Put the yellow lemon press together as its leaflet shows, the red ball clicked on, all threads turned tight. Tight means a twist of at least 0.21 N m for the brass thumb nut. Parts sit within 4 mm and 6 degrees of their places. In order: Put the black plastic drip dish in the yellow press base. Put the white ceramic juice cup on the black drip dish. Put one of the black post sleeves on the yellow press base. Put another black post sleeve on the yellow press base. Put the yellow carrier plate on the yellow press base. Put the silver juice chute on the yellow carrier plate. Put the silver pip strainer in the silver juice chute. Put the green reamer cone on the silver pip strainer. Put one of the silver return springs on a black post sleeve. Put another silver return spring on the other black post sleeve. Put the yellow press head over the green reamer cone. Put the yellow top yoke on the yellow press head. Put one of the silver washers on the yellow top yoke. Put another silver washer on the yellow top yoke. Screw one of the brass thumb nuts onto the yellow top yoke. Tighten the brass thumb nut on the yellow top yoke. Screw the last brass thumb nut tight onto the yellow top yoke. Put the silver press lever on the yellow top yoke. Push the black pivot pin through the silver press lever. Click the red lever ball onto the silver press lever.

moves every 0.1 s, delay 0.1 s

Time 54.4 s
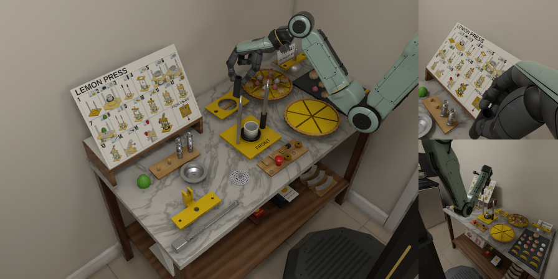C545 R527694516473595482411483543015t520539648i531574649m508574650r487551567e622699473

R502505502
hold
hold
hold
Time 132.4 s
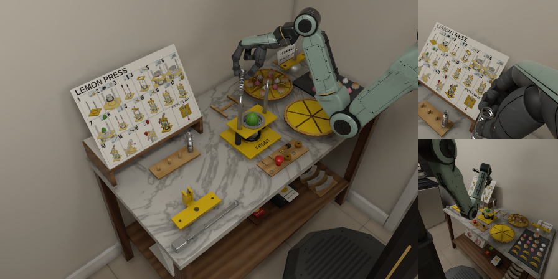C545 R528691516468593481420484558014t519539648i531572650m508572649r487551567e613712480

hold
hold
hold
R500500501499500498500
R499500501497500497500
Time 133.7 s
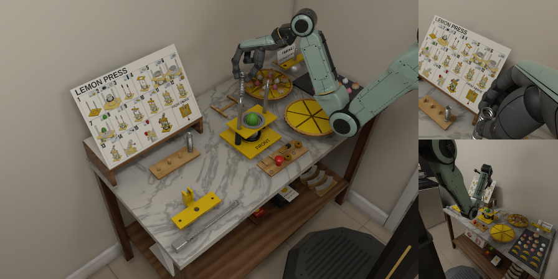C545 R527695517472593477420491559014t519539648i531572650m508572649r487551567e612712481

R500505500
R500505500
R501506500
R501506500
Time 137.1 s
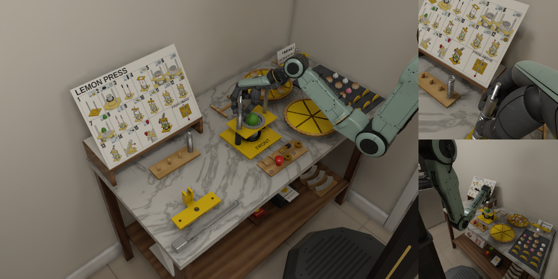C545 R528733517472593476419491559014t520539649i531572650m508572650r487551567e631719466

Rt500499500i500501500m500501500
hold
Ri499501500m500501500
Rt500499500i500501500m500501500
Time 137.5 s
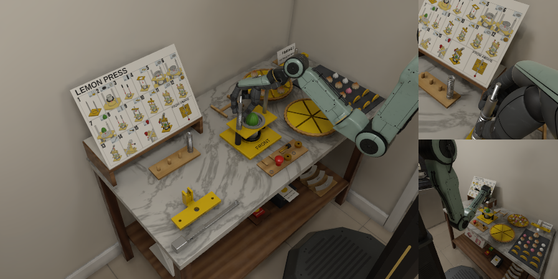C545 R528733517472593476419491559018t519537649i531574650m508574650r487551567e631719466

Rt500497500i500503500m500503500
Rt500493500i500508500m500508500r500499504
Ri500508500r500498506
Rt500496500r500499506
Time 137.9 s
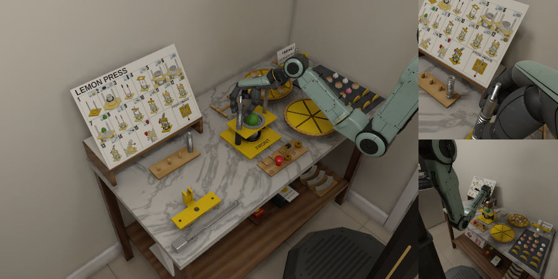C545 R528733517472593476419491559030t519531649i531580650m508581650r487550570e631719466

Rt500499500i500501500r500499507
Rr500499506
Rr500499505
hold
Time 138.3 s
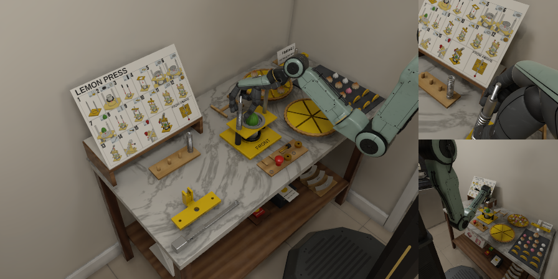C545 R528733517472593476419491559032t519530649i531582650m508582650r487549578e631719466

Rr500500502
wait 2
R504496505
R507492510
R507483512500501501500
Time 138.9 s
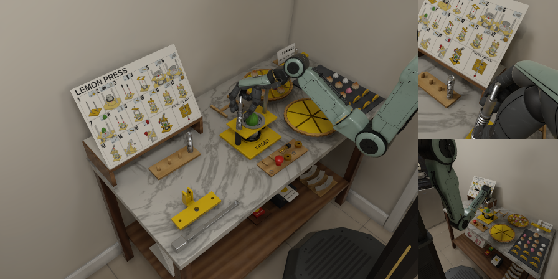C545 R529731519472593476419491558032t519530649i531581650m508582650r487549580e630718467

R505476509501503502500t500499500i500501500
R493472492501506503500
R479472474502509504500
R469477467502510504500
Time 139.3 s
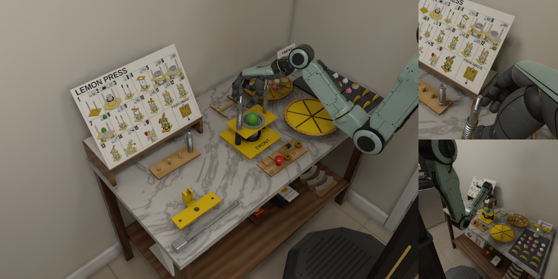C545 R526720516466592481425486565034t519529649i531582650m508582650r487549580e629718466

R463486469502509504500
R458502478501507503500
R456518487500506502500
R458528494499504501500
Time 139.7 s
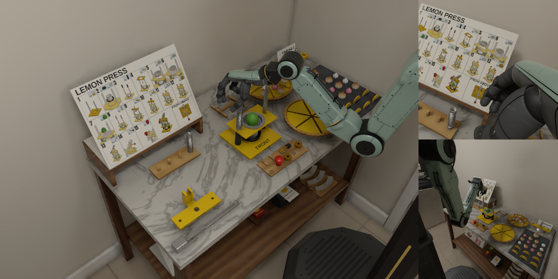C545 R510718507461591486434482573034t519529649i531582650m508582650r487549580e622717465

R460533497499503500500
R462536500498502500500
R464537503498502500500
R467535505499502500500
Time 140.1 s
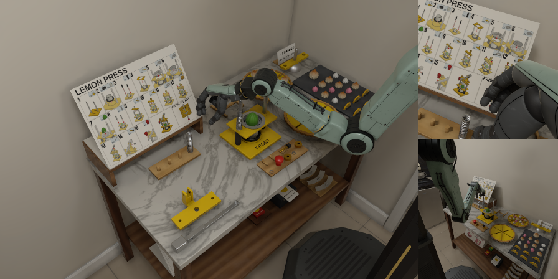C545 R492733506461591486437484576034t519529649i531582650m508582650r487549580e612715467

R473531505499501499500
R481523503
R488514502
R495507502500501501500
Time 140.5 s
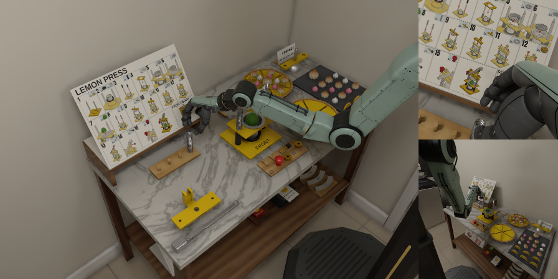C545 R481745507462591485437486577034t519529649i531582650m508582650r487549580e606712468

hold
hold
hold
R500500500
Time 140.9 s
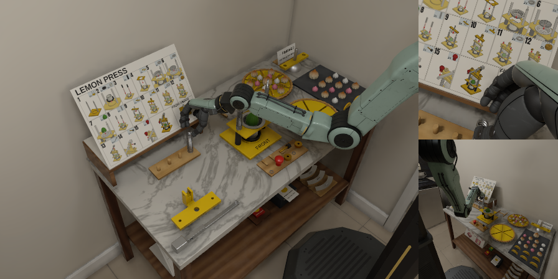C545 R481746507461591485438486577034t519529649i531582650m508582650r487549580e606712468

hold
R500503500
R500508500
R500513500
R500517500500500499500
R500517500
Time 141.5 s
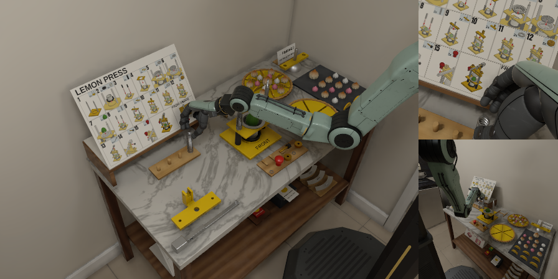C545 R481750507461591485438486577034t519529649i531582650m508582650r487549580e606712468

R500514500
R500509500
hold
hold
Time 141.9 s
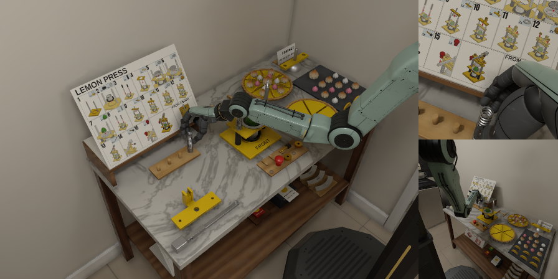C545 R481755507462591485438487577034t519529649i531582650m508582650r487549580e606712468

Rt500503500i500496500m500498500
Rt500506500i500493500m500495500
Rt500509500i500490500m500492500
Rt500511500m500490500
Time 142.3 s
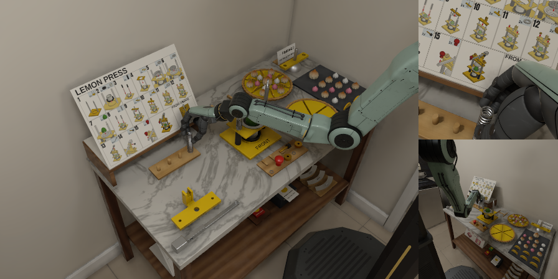C545 R481755507462591485438486577020t519536649i531574651m508576650r487549580e606712468

Rt500505500i500494499m500495500
Rt500501499i500497499m500499499
Rt501507497i499494498m500497498r500500498
Rt502515495i498493498m500494497r500500496
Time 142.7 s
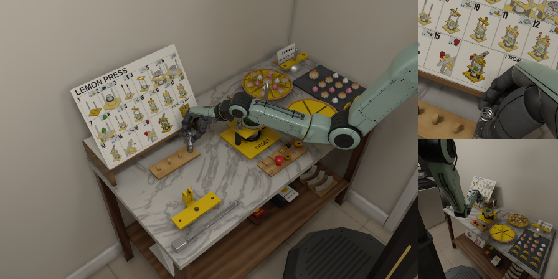C545 R481755507462591485438487577017t519537649i531572650m508574650r487549580e606712468

Rt502516495i498492497
Rt501512497i499494498r500500496
Rr500500497
Rr500500497
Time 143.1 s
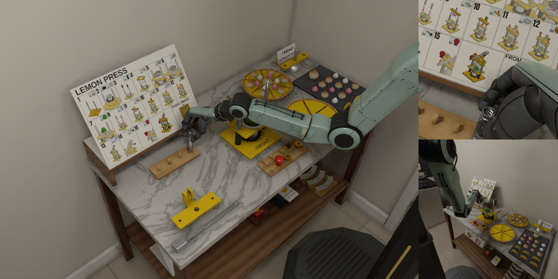C545 R481755507462591485438487577015t519538648i531571650m508574650r487549574e606712468

Rr500500497
hold
Rr500501497
R500499500
R500493500r500501497
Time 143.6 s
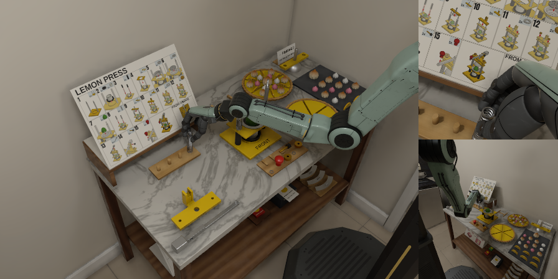C545 R481755507462591485438487577015t519538648i531571650m508574650r487550570e606712468

R500486500
R500476500r500501498
R501469501
R507464503t501512497r499502499
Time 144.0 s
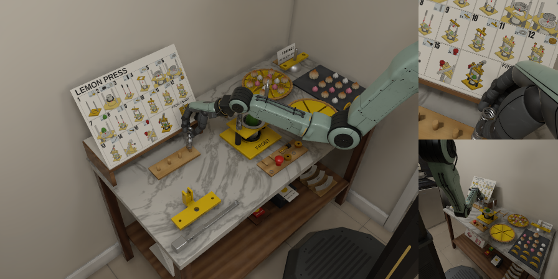C545 R481745507462591485438486577014t519539648i531570650m508574650r487551568e605712468

R515464507t501514496m500493497
R526467512501499500500t501516495i499494498m500492497
R535471516501498499500t501517495
R540473517m499491496
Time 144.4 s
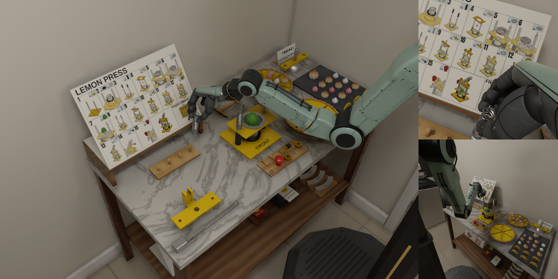C545 R493729513462592486437485576013t520540648i531570650m508574650r486552567e610714469

R541473518500499499500t501516495
R540473518501498499500
R540473518
R540473518500499499500
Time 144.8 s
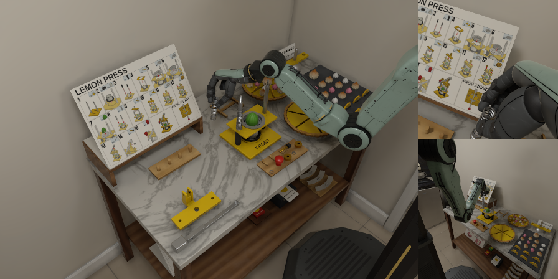C545 R509718520463592487436485575013t520540648i531570649m507574649r486552567e617716471

R541473518500498499500
R541473518501498498500
R540473519
R539473519501499499500
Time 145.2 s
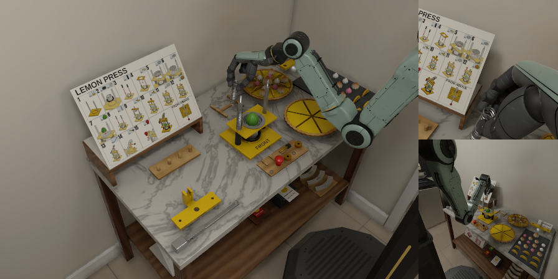C545 R527707527464592487434485574013t520540648i531570649m507574649r486552567e621716474

R540473518501498499500
R541472518
R540473518500498498500
R536476517
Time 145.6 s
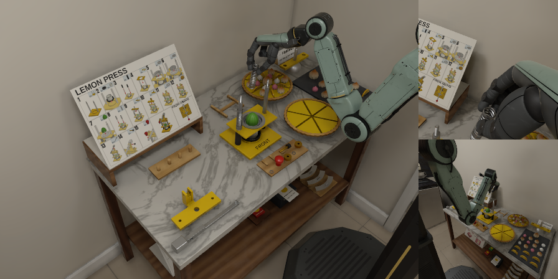C545 R544694535465593487432484572013t520540648i531570649m507574649r486552567e622715481

R531481515
R520493510500499499500
R510504505
R504506501
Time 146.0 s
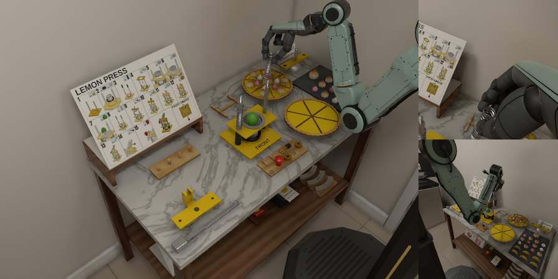C545 R554691539466593487431484571013t520540648i531570649m507574649r486552567e624714486

R501502500
hold
hold
R500500500500500499500
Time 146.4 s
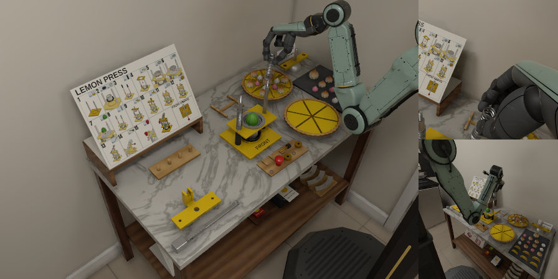C545 R554691539466593487431485571013t520540648i531570649m507574649r486552567e624714486

R499500500500500498500
R498500499501500496500
R498500499501500495500
R498500500500500495500
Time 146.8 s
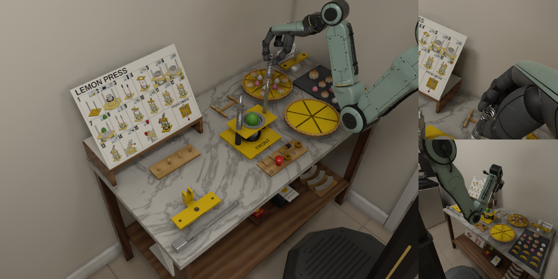C545 R554692539471595488430488571013t520540648i531570649m507574649r486552567e622713487

R499502500500500497500
R499504500
R500505500
R500505500
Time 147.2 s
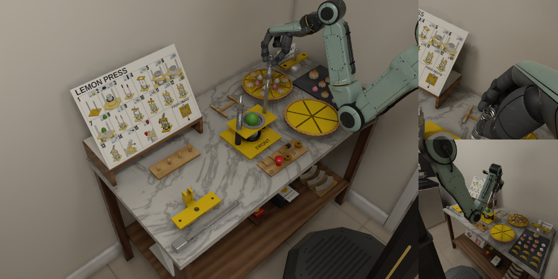C545 R553693539473596488430490571013t520540648i531570649m507574649r486552567e621713487

R500505500
R500505500t500516495
R501505500
R501505500
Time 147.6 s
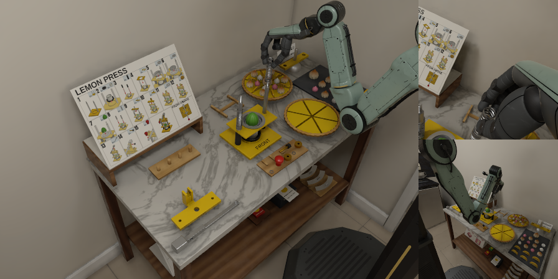C545 R554696539473596488430489571013t519540648i531570649m507574649r486552567e622714485

R500505500
R500505500
R500505500
R500505500
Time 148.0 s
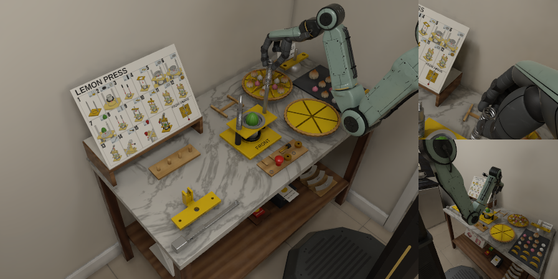C545 R554698539473596488430489571013t519540648i531570649m507574649r486552567e624714483

R500505500
R500505500
R500505500
R500505500
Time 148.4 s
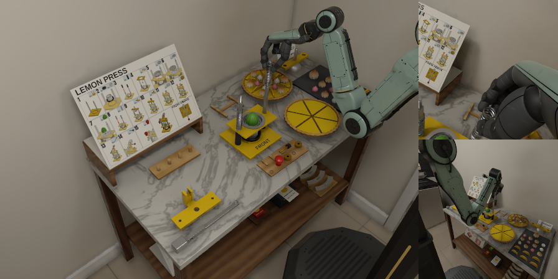C545 R554700539473596488430489571013t519540648i531570649m507574649r486552567e625715482

R500505500
R500504500
R500503500
R500503499
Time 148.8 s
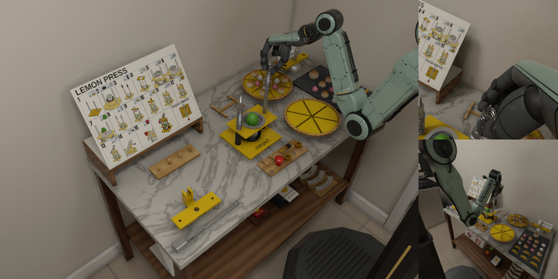C545 R553702539473596488430489571013t519540648i531570649m507574649r486552567e626715480

hold
hold
hold
R501506500
R501513500
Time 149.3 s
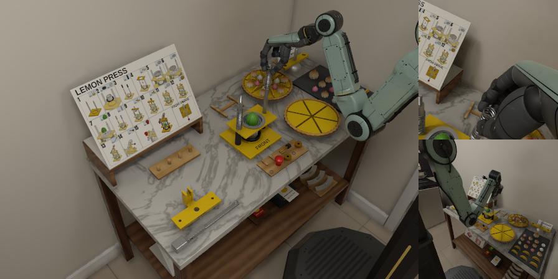C545 R554704539473596488430489571013t519540648i531570649m507574649r486552567e626716479

R500522500
R500529500
R500534500
R500535500
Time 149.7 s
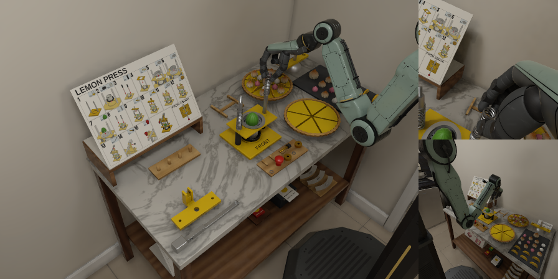C545 R554714539473596488430490571013t519540648i531570649m507574649r486552567e631718472

R500534500
R501532500
R501526500
R500519500
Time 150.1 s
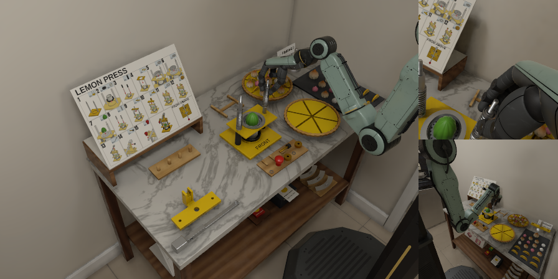C545 R554728539473596487430490571013t519540648i531570649m507574649r486552567e636719465

R500512500
R501508500
Rt500515495m500490495
hold
